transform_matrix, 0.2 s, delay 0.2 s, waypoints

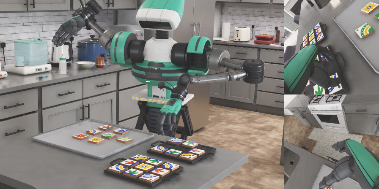R 414 -317 420, 77 23 -59, 4 -95 -31, 96, tips 15 -12 123, 21 106 124, 4 106 125, -13 107 122, -28 104 102. L 445 194 65, 1 0 -100, -98 20 -1, 58, tips 15 -10 125, 24 -83 126, 7 -83 125, -10 -40 63, -21 -39 57. Base. Camera 2230 836 632, -90 -38 -21, -39 92 3
right matrix: 0.633 0.037 0.773 0.414 -0.220 -0.949 0.226 -0.317 0.742 -0.313 -0.593 0.420; gripper: 0.096; thumb: 0.015 -0.012 0.123; index: 0.021 0.106 0.124; middle: 0.004 0.106 0.125; ring: -0.013 0.107 0.122; little: -0.028 0.104 0.102
left matrix: -0.203 -0.979 0.008 0.445 -0.979 0.203 -0.003 0.194 0.001 -0.009 -1.000 0.065; gripper: 0.058; thumb: 0.015 -0.010 0.125; index: 0.024 -0.083 0.126; middle: 0.007 -0.083 0.125; ring: -0.010 -0.040 0.063; little: -0.021 -0.039 0.057
base: 0.000 0.000 0.000

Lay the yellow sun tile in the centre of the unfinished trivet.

right matrix: 0.633 0.038 0.773 0.415 -0.220 -0.949 0.227 -0.318 0.742 -0.314 -0.592 0.420
left matrix: -0.210 -0.978 0.010 0.468 -0.978 0.210 -0.008 0.140 0.005 -0.011 -1.000 0.070; thumb: 0.015 -0.011 0.125; middle: 0.007 -0.082 0.125; ring: -0.010 -0.040 0.065; little: -0.021 -0.040 0.058
